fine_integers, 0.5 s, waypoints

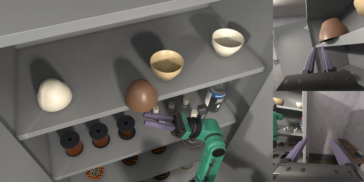R 343 -329 1335, 74 67 -7, 68 -74 4, 80. L 238 434 1426, -43 82 37, 85 50 -13, 20. Camera -131 264 2054, 56 31 -77, 45 -89 -3
34336,-32880,133461,-18575,-7678,-17608,8000,23756,43423,142563,-7097,-10113,-8325,1974

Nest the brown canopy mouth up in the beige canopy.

34365,-32937,133444,-18577,-7679,-17623,8000,24083,44092,142653,-7044,-10009,-8316,1974
